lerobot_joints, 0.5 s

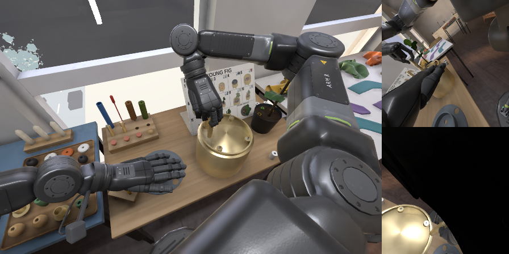R joints 102 63 -95 109 127 -115 -106, 296 -318 324, -4 -17 -98, -96 29 -1, 9, tips 15 35 123, 23 60 125, 5 59 125, -10 43 56, -22 42 51. L joints 97 26 -114 120 111 -21 -34, 260 -72 219, -7 -23 -97, 28 93 -24, 29, tips 56 -104 75, 27 -143 97, 4 -153 102, -17 -145 98, -40 -123 85. Torso joints 313. Base. Head -38 48. Camera 67 -51 681, 51 -41 -76, -62 -79 2
{"right_j1.pos": 102.1, "right_j2.pos": 62.7, "right_j3.pos": -95.2, "right_j4.pos": 109.3, "right_j5.pos": 126.8, "right_j6.pos": -114.9, "right_j7.pos": -105.7, "right_grip.pos": 10, "right_thumb_x.pos": 14.7, "right_thumb_y.pos": 35.2, "right_thumb_z.pos": 123.5, "right_index_x.pos": 23.3, "right_index_y.pos": 59.8, "right_index_z.pos": 124.9, "right_middle_x.pos": 5.2, "right_middle_y.pos": 59.4, "right_middle_z.pos": 124.7, "right_ring_x.pos": -9.8, "right_ring_y.pos": 42.8, "right_ring_z.pos": 56.0, "right_little_x.pos": -21.6, "right_little_y.pos": 41.8, "right_little_z.pos": 50.6, "left_j1.pos": 96.9, "left_j2.pos": 25.8, "left_j3.pos": -113.7, "left_j4.pos": 120.3, "left_j5.pos": 110.9, "left_j6.pos": -20.9, "left_j7.pos": -33.9, "left_grip.pos": 31, "left_thumb_x.pos": 55.8, "left_thumb_y.pos": -103.8, "left_thumb_z.pos": 74.5, "left_index_x.pos": 26.6, "left_index_y.pos": -143.3, "left_index_z.pos": 97.2, "left_middle_x.pos": 4.3, "left_middle_y.pos": -153.2, "left_middle_z.pos": 101.9, "left_ring_x.pos": -17.3, "left_ring_y.pos": -144.9, "left_ring_z.pos": 97.5, "left_little_x.pos": -40.4, "left_little_y.pos": -122.6, "left_little_z.pos": 84.8, "t1.pos": 313.0, "forward.pos": 0.0, "left.pos": 0.0, "turn_left.pos": 0.0, "pan.pos": -38.0, "tilt.pos": 48.0}

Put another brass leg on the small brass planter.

{"right_j1.pos": 118.2, "right_j2.pos": 63.4, "right_j3.pos": -116.9, "right_j4.pos": 126.7, "right_j5.pos": 115.9, "right_j6.pos": -114.6, "right_j7.pos": -133.3, "right_grip.pos": 0, "right_thumb_x.pos": 16.6, "right_thumb_y.pos": 51.8, "right_thumb_z.pos": 117.5, "right_index_x.pos": 21.9, "right_index_y.pos": 50.5, "right_index_z.pos": 122.1, "right_middle_x.pos": 5.2, "right_middle_y.pos": 50.9, "right_middle_z.pos": 121.0, "right_ring_x.pos": -9.9, "right_ring_y.pos": 42.9, "right_ring_z.pos": 55.9, "right_little_x.pos": -21.2, "right_little_y.pos": 41.8, "right_little_z.pos": 50.5, "left_j1.pos": 98.1, "left_j2.pos": 25.5, "left_j3.pos": -114.5, "left_j4.pos": 120.4, "left_j5.pos": 112.2, "left_j6.pos": -20.2, "left_j7.pos": -34.5, "left_grip.pos": 30, "left_thumb_x.pos": 55.8, "left_thumb_y.pos": -104.1, "left_thumb_z.pos": 74.7, "left_index_x.pos": 26.6, "left_index_y.pos": -142.8, "left_index_z.pos": 96.9, "left_middle_x.pos": 4.3, "left_middle_y.pos": -153.3, "left_middle_z.pos": 101.8, "left_ring_x.pos": -17.4, "left_ring_y.pos": -144.8, "left_ring_z.pos": 97.6, "left_little_x.pos": -40.5, "left_little_y.pos": -122.6, "left_little_z.pos": 84.9, "t1.pos": 310.7, "forward.pos": 0.0, "left.pos": 0.0, "turn_left.pos": 0.0, "pan.pos": -38.0, "tilt.pos": 48.0}
